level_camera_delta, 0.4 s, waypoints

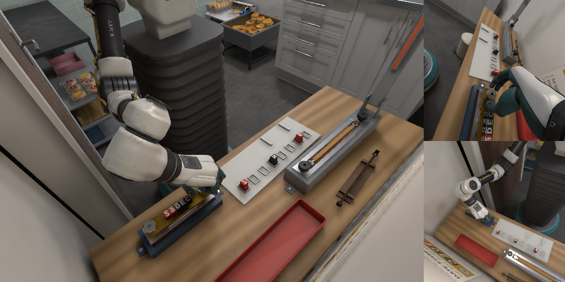R -60 473 293, 1 100 0, 92 -1 39, 31, tips 14 24 124, 24 70 125, 7 70 125, -10 40 66, -22 39 59. Base. Camera 551, -6 73 68, 100 8 0

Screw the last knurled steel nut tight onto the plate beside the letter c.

R500500499500500500488t501507500i500493500m500492500r500500499l500500500
